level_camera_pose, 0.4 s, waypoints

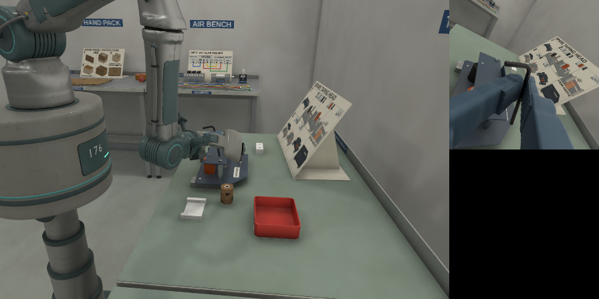R -18 301 827, 48 18 86, 85 -33 -41, 4. Base. Camera 1324, 1 38 92, 100 -1 0
R496575457548518586585467459004 B500500500

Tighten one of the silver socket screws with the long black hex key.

R499576462555501584584498445000
